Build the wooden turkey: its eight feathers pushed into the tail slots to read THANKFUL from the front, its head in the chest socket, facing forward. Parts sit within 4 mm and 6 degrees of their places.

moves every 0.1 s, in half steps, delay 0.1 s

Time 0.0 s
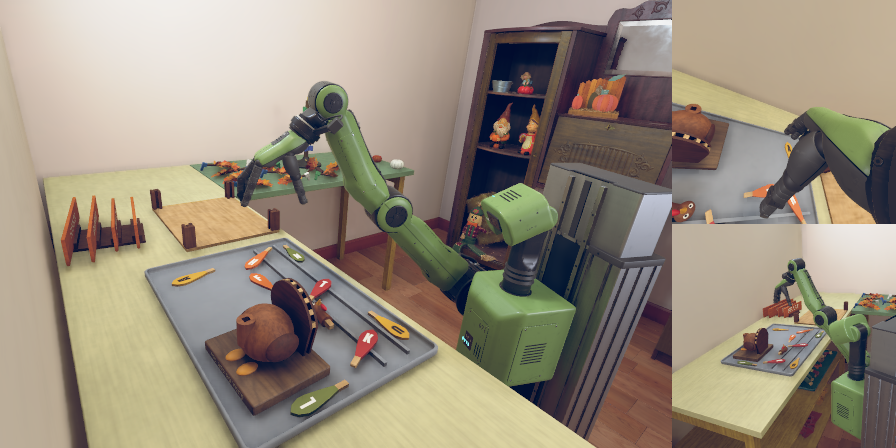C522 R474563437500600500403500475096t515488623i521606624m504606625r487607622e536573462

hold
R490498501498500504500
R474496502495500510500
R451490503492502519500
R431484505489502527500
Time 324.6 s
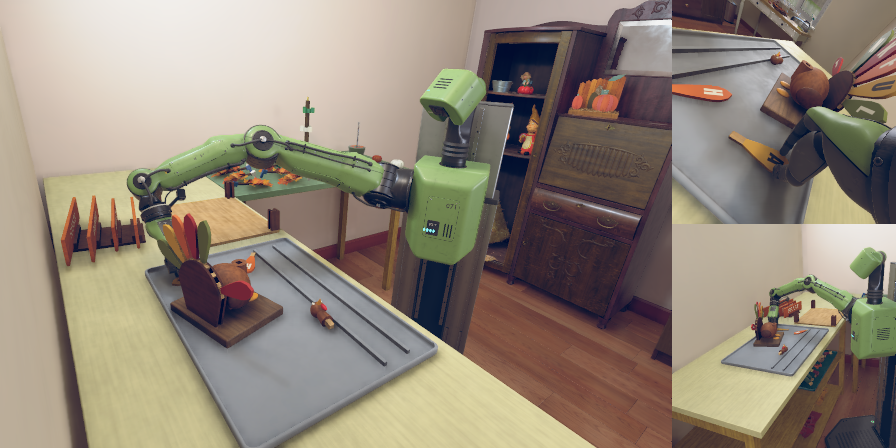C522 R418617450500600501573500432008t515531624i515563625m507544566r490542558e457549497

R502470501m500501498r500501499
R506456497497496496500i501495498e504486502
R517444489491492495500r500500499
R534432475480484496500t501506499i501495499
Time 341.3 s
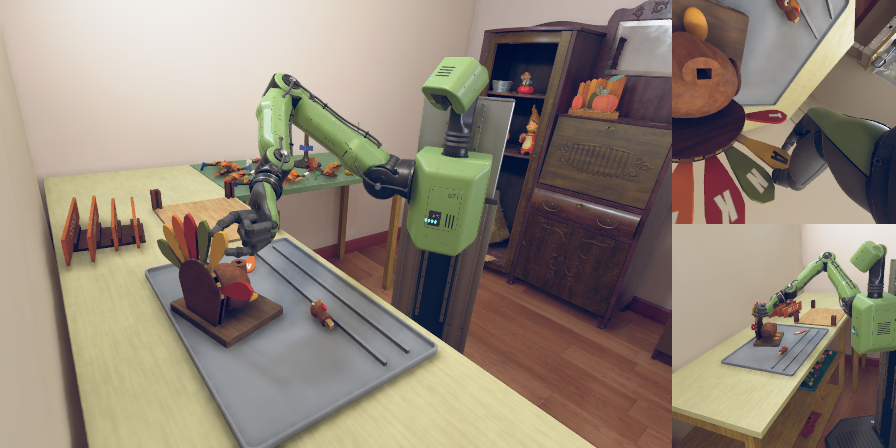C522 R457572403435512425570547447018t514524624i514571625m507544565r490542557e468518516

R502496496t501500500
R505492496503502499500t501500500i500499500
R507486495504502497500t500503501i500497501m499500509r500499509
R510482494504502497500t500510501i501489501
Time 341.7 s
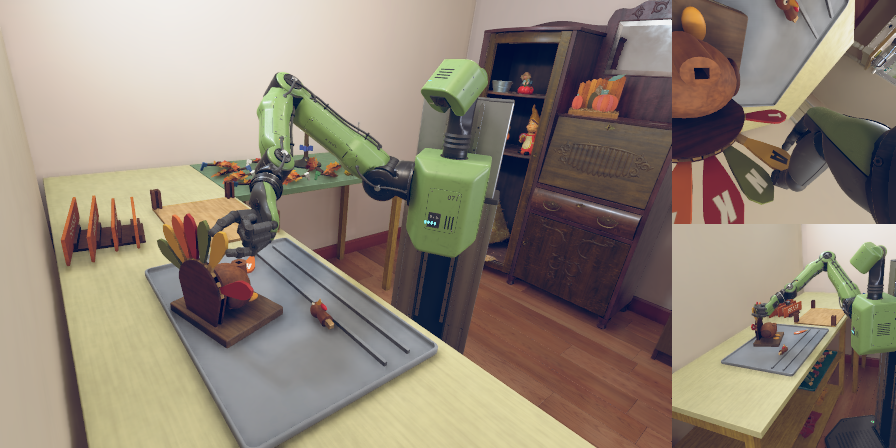C522 R458570403435513425570547447019t515524624i515572625m507544565r490541558e471514514

R510482494t500511500i500501500
R508480493503502499500t500501499i500497499r500500501
R508480493503502499500t500504498i501491497m500500499r500500498
R507484495t501510497i502483496m500500497r500500497
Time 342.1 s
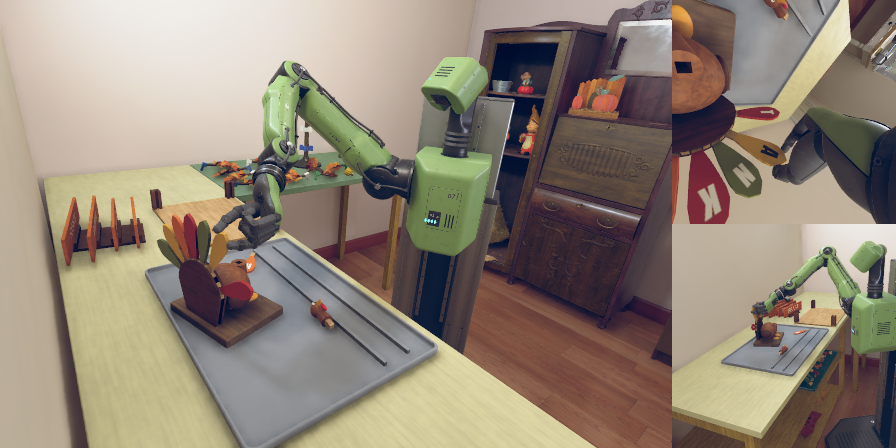C522 R459567402434515426570548447010t515531624i515569626m506544574r490540566e474510512

R505490496501500498500t501513496i502485496m500500497r500500497
R501494498t499497502i499504502m500500502r500500502
Rt499491503
Rt500498501i500502501m500500502r500500502
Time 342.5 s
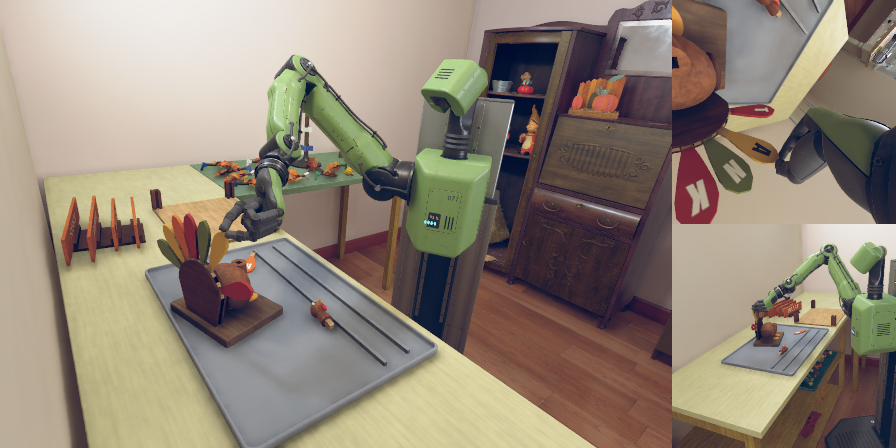C522 R461565401434516427570547447001t515535623i516558624m506543573r490540565e478507511

Rt501509497i501491497m500500497r500500498
R500500500t500501500i500499500m500500501r499500500
Rt500504500i500499500m500500501
Rt501508498i501494498m500500498r500501498
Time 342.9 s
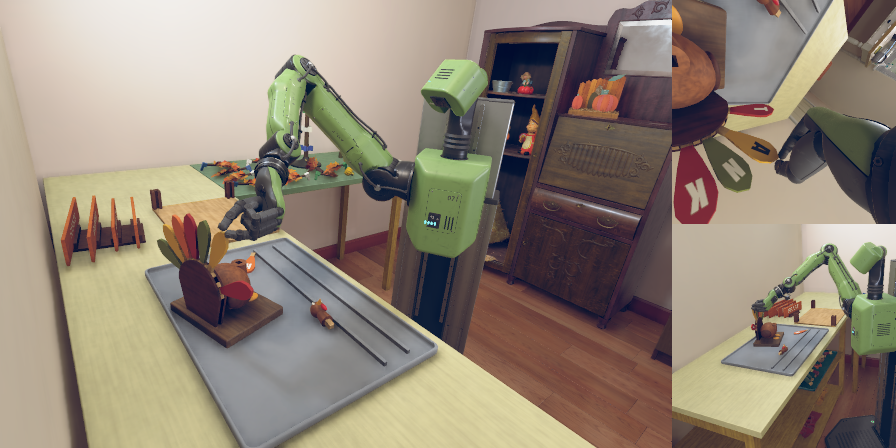C522 R461564401434516427570547447000t515537623i516557624m506543573r490540565e478507511

Rt500499501i500501501m500500501r500500501
R500502500t500499500i500501500m500500501r500500501
R499504502t500505499i500496499m500500499r500500499
R496508503498498499500t499497501i499502501m500500501r500500501
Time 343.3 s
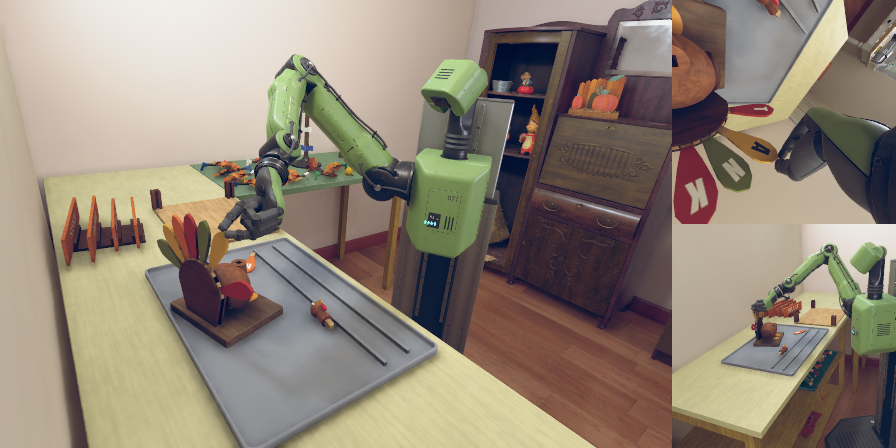C522 R461565401434516427570547447000t516538623i516556624m506543574r490540565e478507511

R495512504497498501500
R494514503t500494502i499504502
R494516503t501497501i500502501
R494516503499500502500
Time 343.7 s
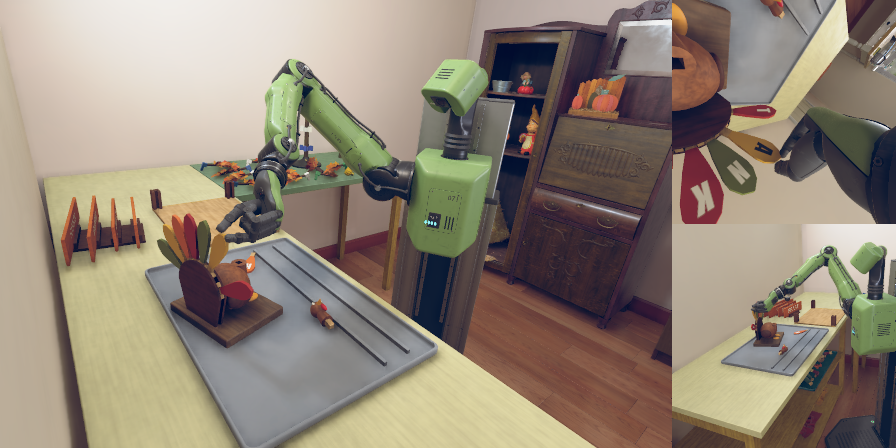C522 R460566401434515426571547447002t514535625i515560626m506543574r490540566e474511513

R494516503t500500499
R495514504500498500500i501498499
R497510501i501497499
hold
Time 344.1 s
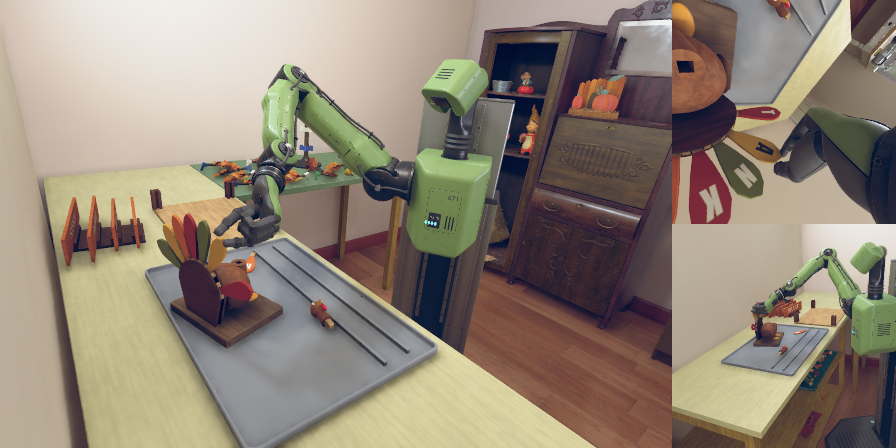C522 R459568402435513425571547447002t515535624i515560626m506543574r490540566e472514514

hold
R496506500499500502500i500497499
R494506503497498501500
R494504503497498501500i501496499
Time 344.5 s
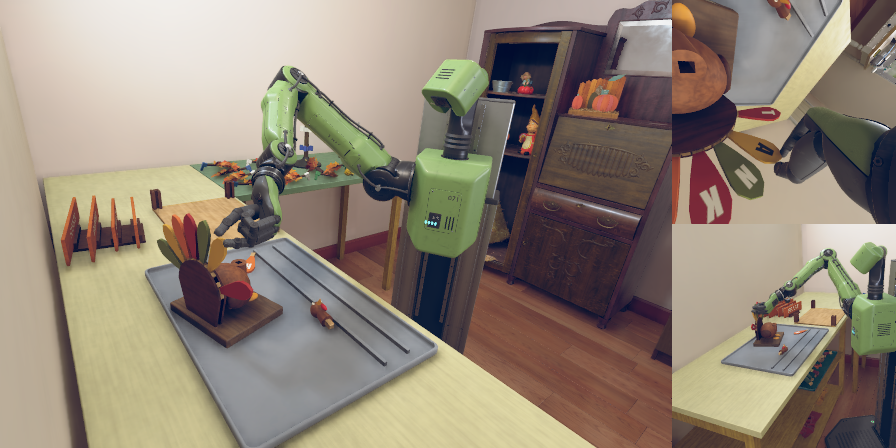C522 R459568402435513425570547447002t515535624i515560626m506543575r490540566e472514514

hold
R498500499
R502496496503500499500i501496499
R505492496503502499500i501496499
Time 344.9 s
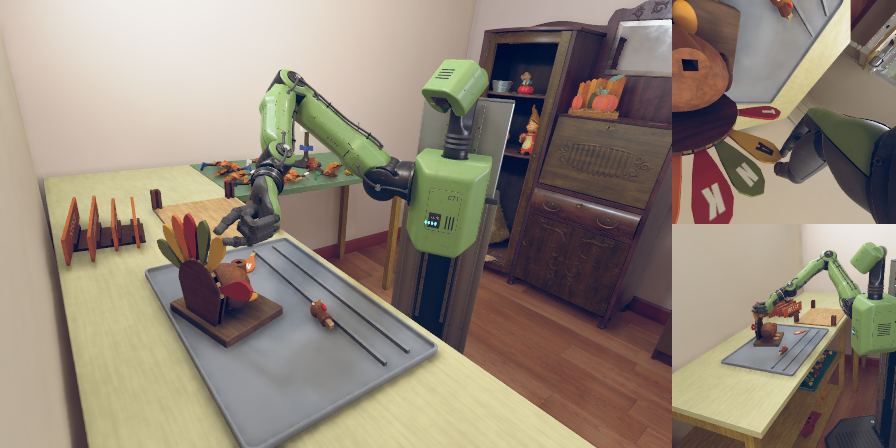C522 R459568402436512424571547447001t515535624i516559626m506543575r490540566e471515515

R509488496503502499500
hold
R503496499i499501500
Ri499503501
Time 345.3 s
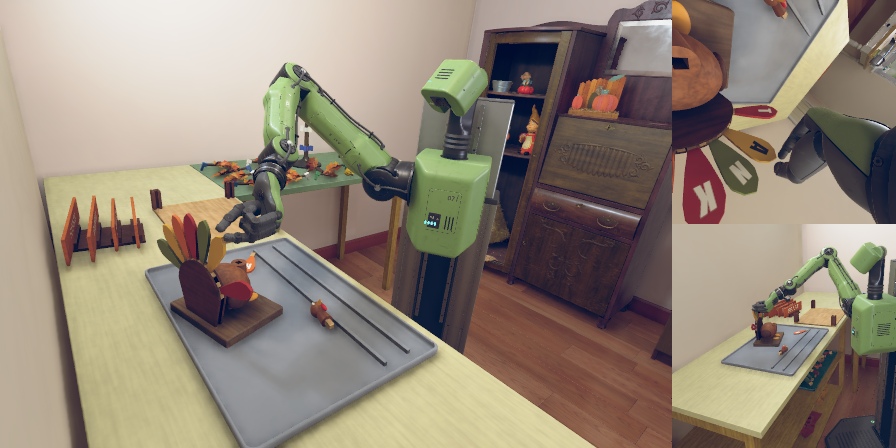C522 R460566402435513425571547447000t515535624i517555625m506543575r490540566e474512514

hold
hold
hold
R509494505495500502500t500491501i499509500
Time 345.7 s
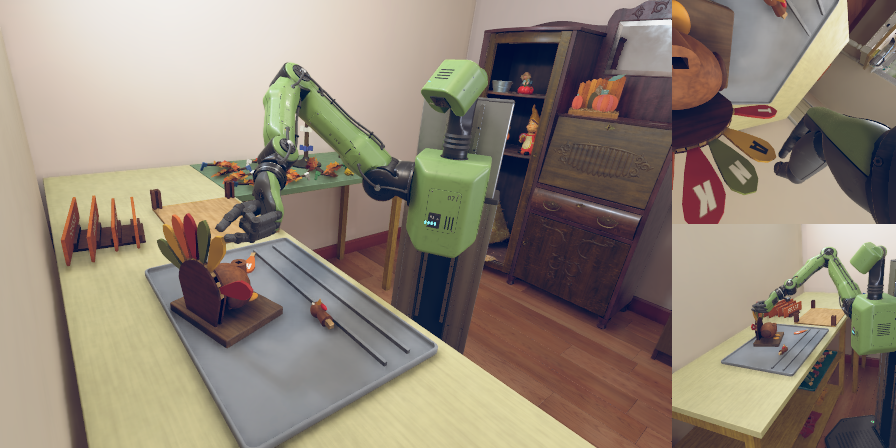C522 R460566402435513425571547447001t515535624i516558626m506543575r490540566e474512514

R515490510492498502500t500484501i499517500
R511492508494498503500t500486500
hold
hold
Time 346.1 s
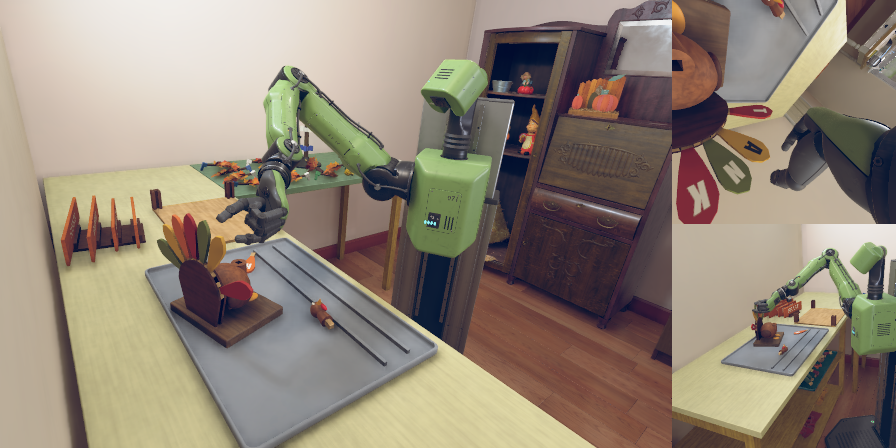C522 R462565403436509424570546446024t515520624i515574626m506543575r490540566e473514517

hold
hold
R502492501e499494502
R502478501e499478502
R500460500e499462502
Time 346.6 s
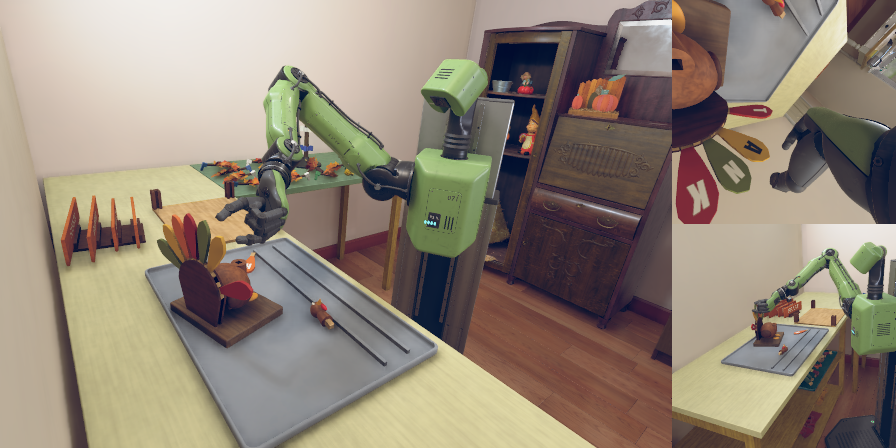C522 R462564403436509424570546446025t515519624i515575626m506543575r490540566e473513517

R500450500e502454501
R500442500e505450503
R502446501e504452502
R502450501e502454501
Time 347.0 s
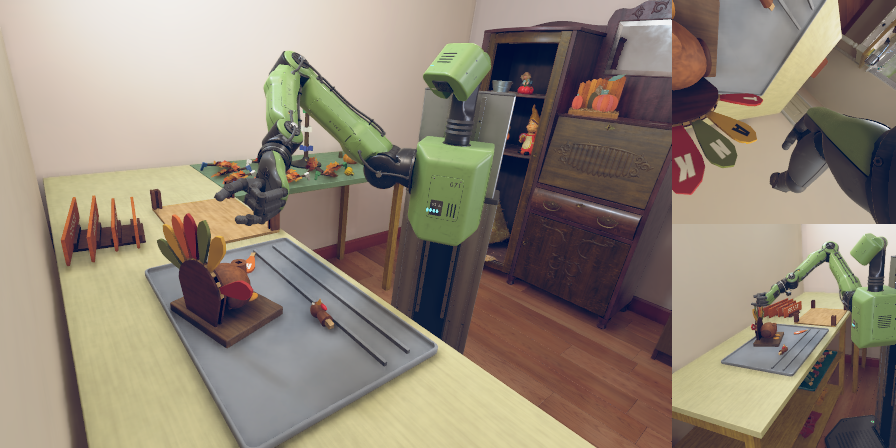C522 R462554403436509424570546446025t515519624i515575626m506543575r490540566e473503517

R499454502e500456500
R499454502e499456502
R499460502e497460501
R501472503e494468499
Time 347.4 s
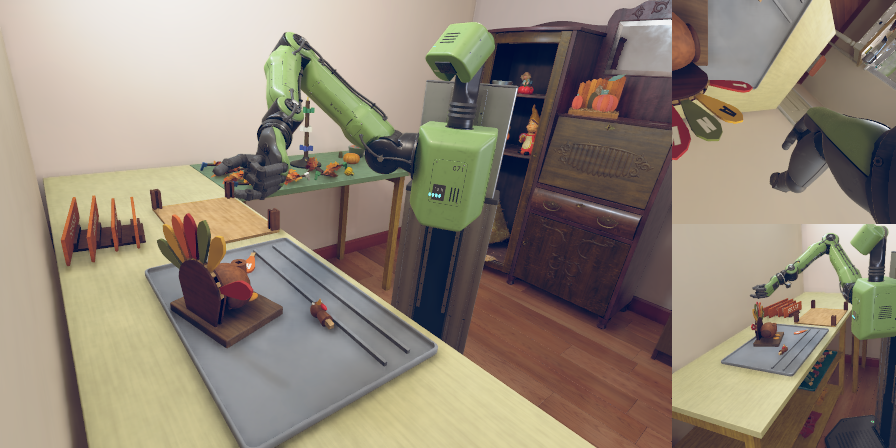C522 R462542403436509424570546446025t515519624i515575626m506543575r490540566e473491517

hold
R500498500
hold
hold
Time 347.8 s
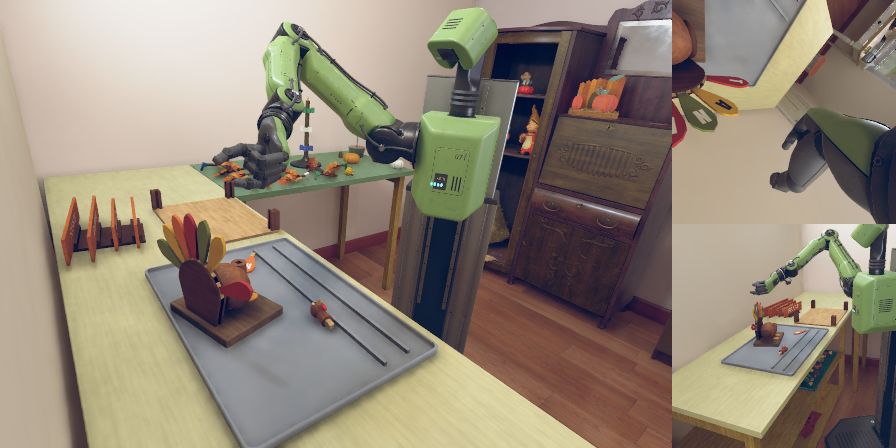C522 R462540403436509424570546446025t515519624i515575626m506543575r490540566e472489517

hold
B500500495
B500500482
B500500464
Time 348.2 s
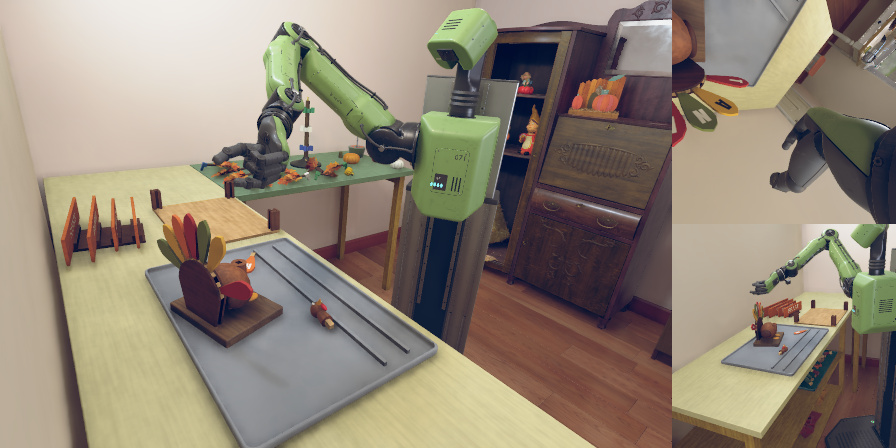C522 R461540404435509425570546445025t515519624i515575626m506543575r490540566e473489519

R499498502498500499500 B500500448
B500500440
R499500502 B500500438
B500500444
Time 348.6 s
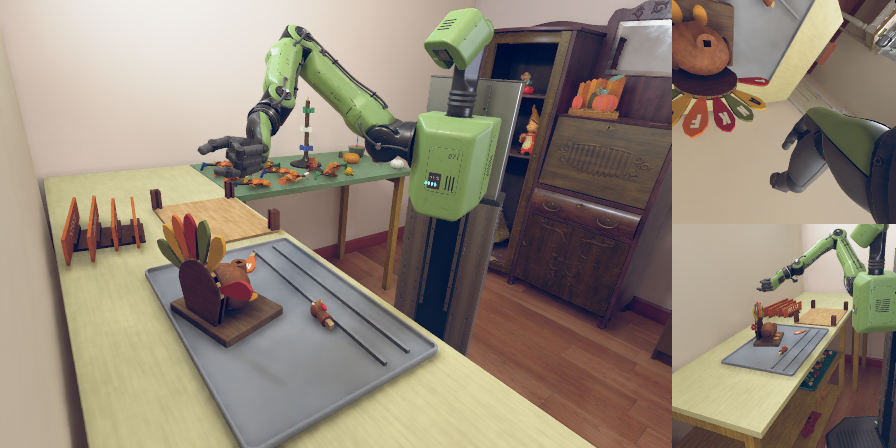C522 R447540424424509435561546435025t515519624i515575626m506543575r490540566e476489538

B500500457
B500500475
hold
R501500496
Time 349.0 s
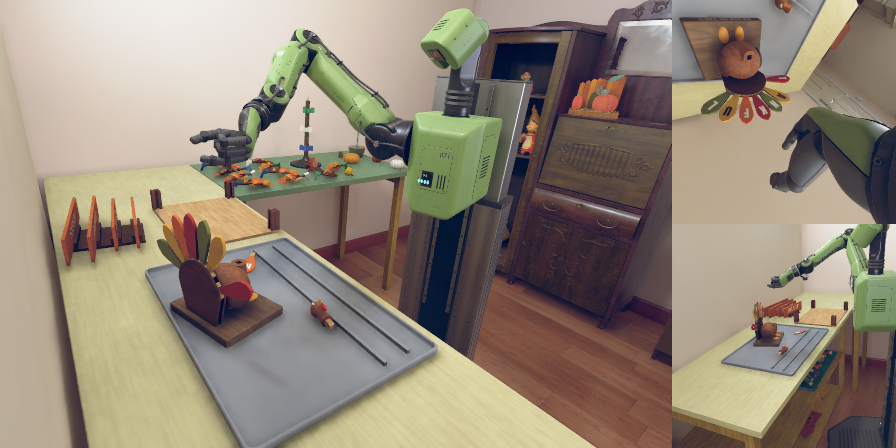C522 R439540440418509444553545429025t515519624i515575626m506543575r490540566e479490547

hold
hold
hold
R503516497506494491500
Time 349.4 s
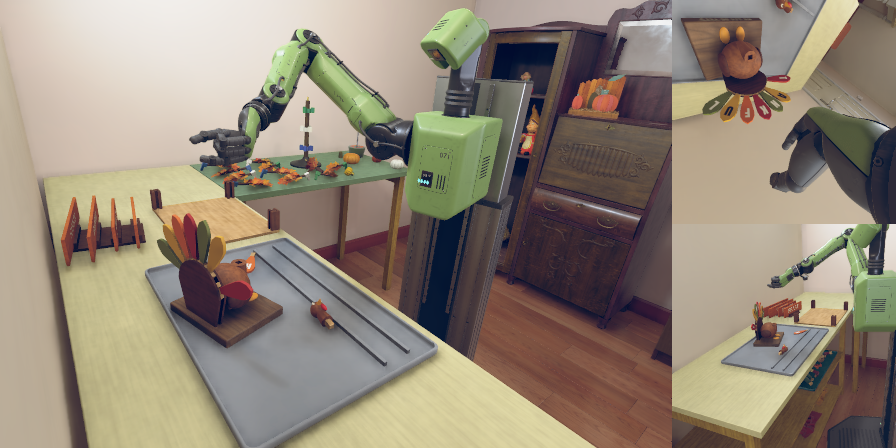C522 R439540440418509444553546429025t515519624i515575626m506543575r490540566e479490547

R504534493513488480500
R506554493522480466500
R510570502530476455500
R511578515539472451500
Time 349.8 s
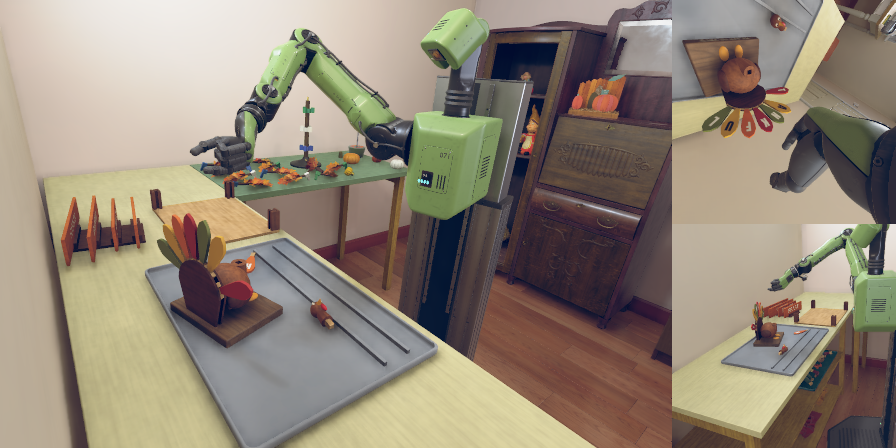C522 R440549439428530438568542441025t515519624i515575626m506543575r490540566e477490543

R512580529544472448500
R515582542548474449500
R519582551552476452500
R520582560555476455500
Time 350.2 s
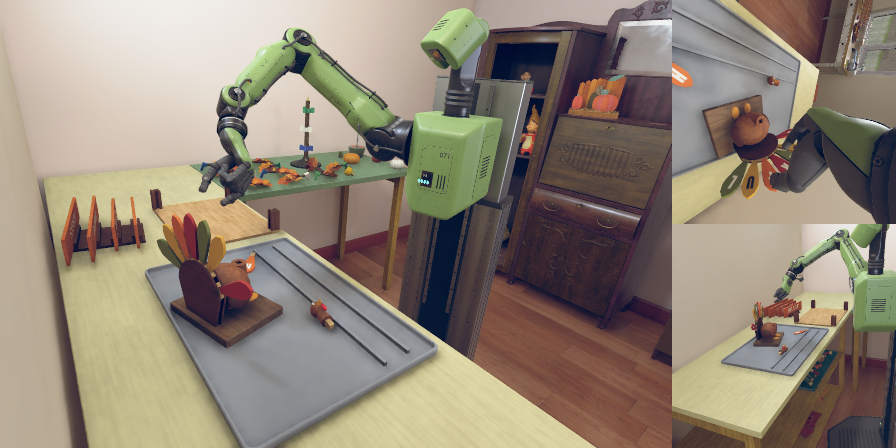C522 R444568446458571443591528468025t515519624i515575626m506543575r490540566e473491531

R521584564555476455500
R520588566557478457500
R521594564556480461500
R517600553548482470500
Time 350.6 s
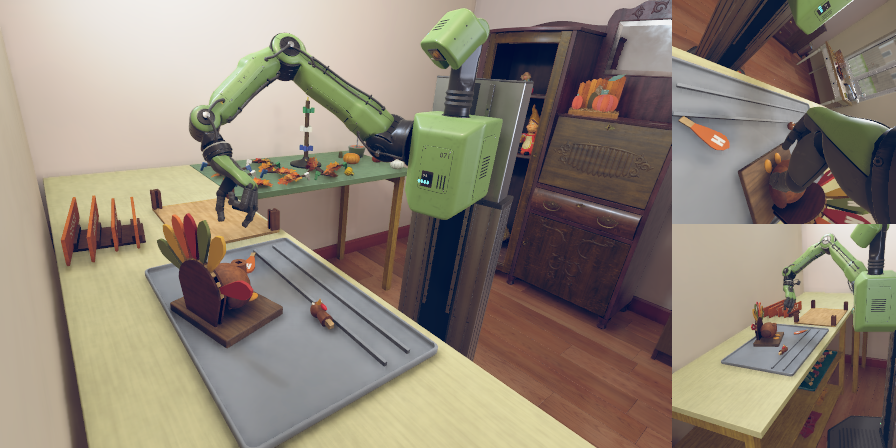C522 R449587461493596474599505491025t515519624i515575626m506543575r490540566e466500512

R514600538537484482500
R510582521522490493500
R507558508510496502500
R502530500
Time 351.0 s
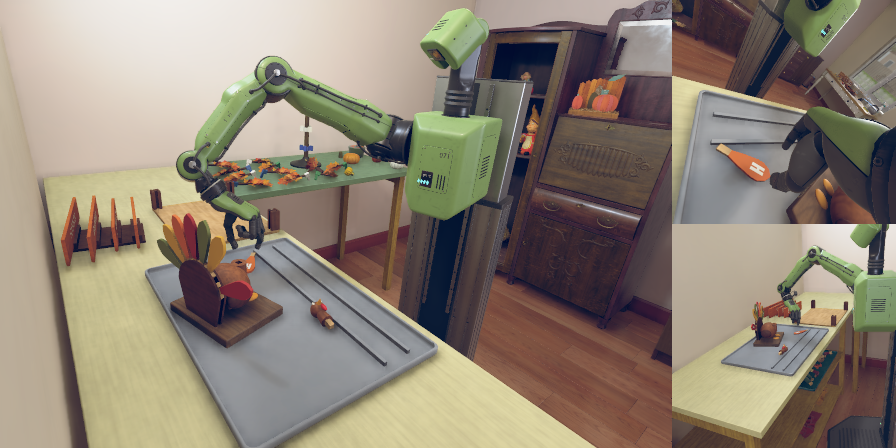C522 R452605469506600496600494500025t515519624i515575626m506543575r490540566e463509501

hold
R500500498
hold
R500500498500500500500
hold
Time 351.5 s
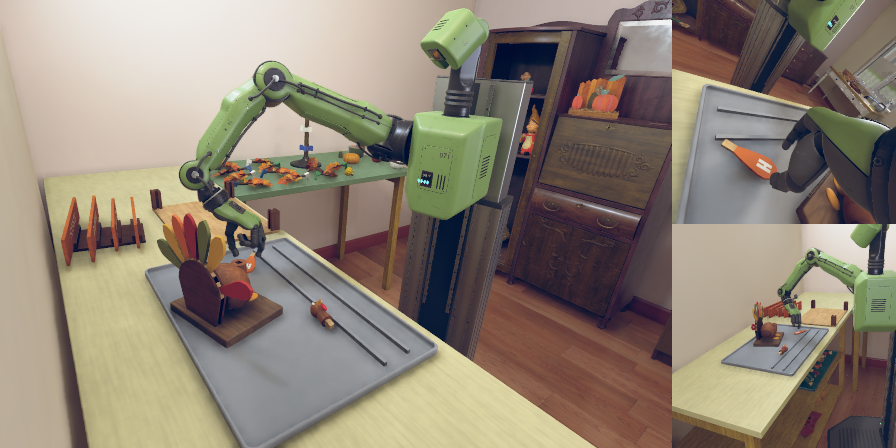C522 R452609469504600497600496500025t515519624i515575626m506543575r490540566e463511499

hold
R498522510485498503500
R498540518474498505500
R498542518478498505500
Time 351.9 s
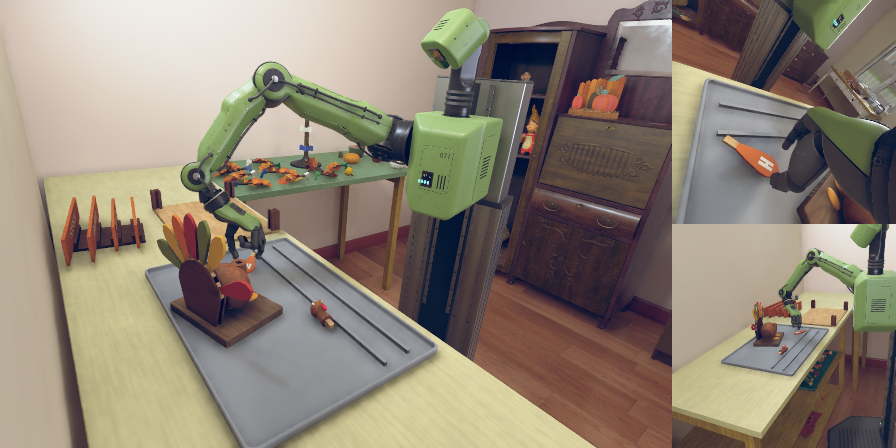C522 R452613470503599488600497501025t515519624i515575626m506543575r490540566e461513504

R498530508
R500520498503500505500
R501510494507500504500t500504500i500495500
R500504498506500501500t500512500i500487500
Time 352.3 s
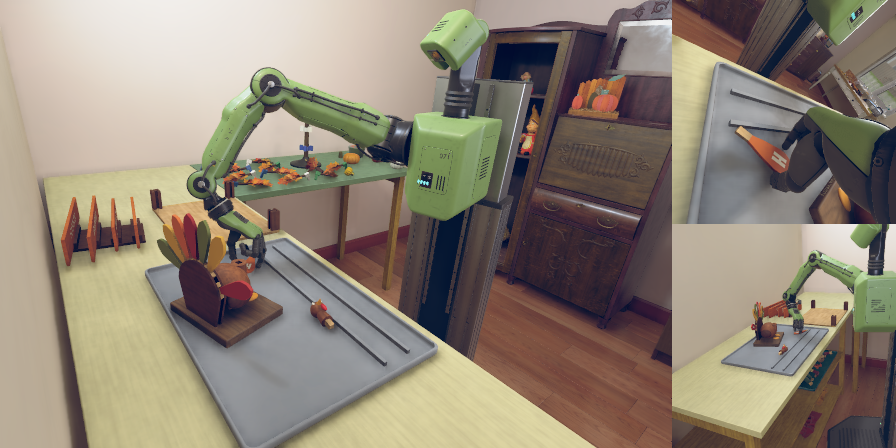C522 R452618471500599486600501502024t515520624i515574626m506543574r490540566e461515503

Rt500512500i500487500
Rt501509500i501492499
R498502498502500500500t501504499i501492498m500500499r500500499
R498500500t502505498i502490497m500500497r500500497
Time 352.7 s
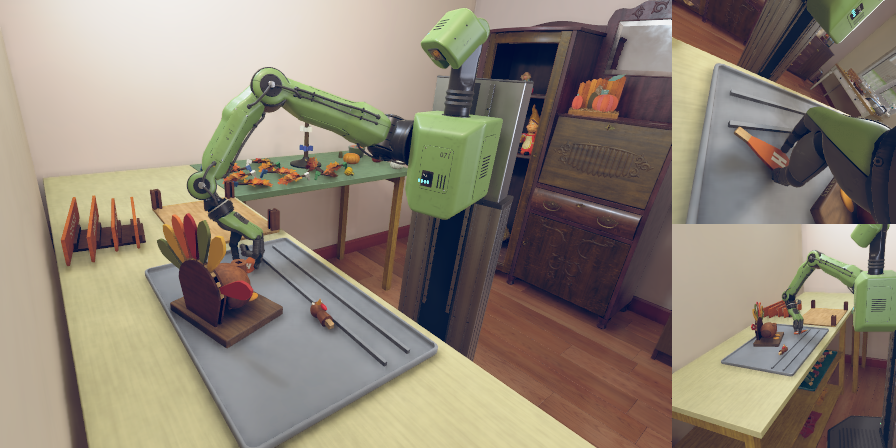C522 R452618471500599487600500502015t514526625i514569626m506543574r490540566e461515503

R498500502498500500500t501505498
R498500502t501507498i501492498m500500497r500500497
R500498500m500500497r500501498
R500498500498500500500
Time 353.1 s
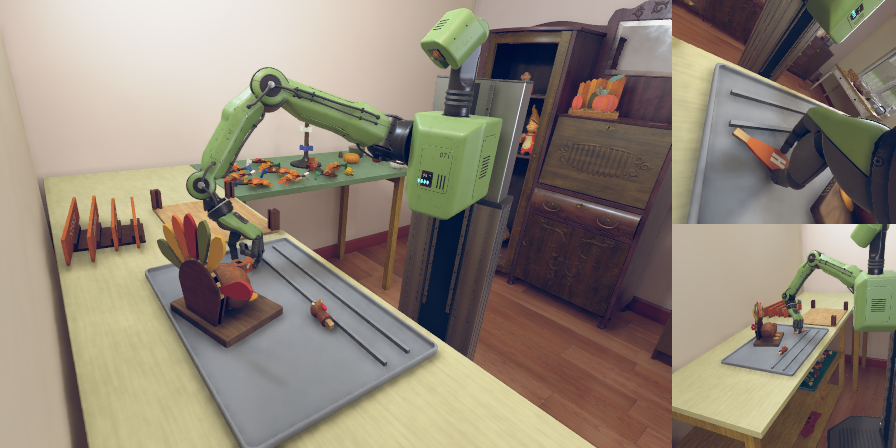C522 R452618471500599487600500502015t515525624i515567626m506543571r490540563e461515503

R500496500
R500498500498500500500i501492498r500500499
R500500500498500500500
Rt501507499i501492498m500500499r500500499
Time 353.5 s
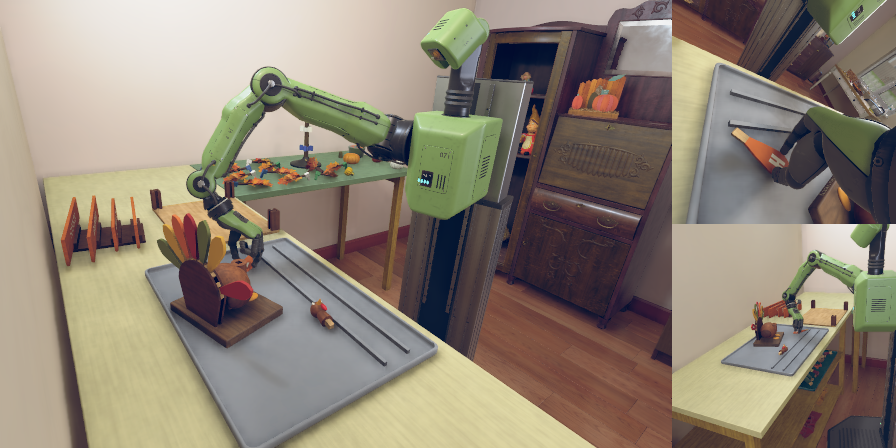C522 R452617471500599485600500502012t515527624i515564625m506543569r490541561e461514504

Rt501508498i501491498r500500499
Rt501510498i501490498m500501498r500501498
Rt501512497i502489497m500501498
R500498500t501513497i502488497m500501498r500501498
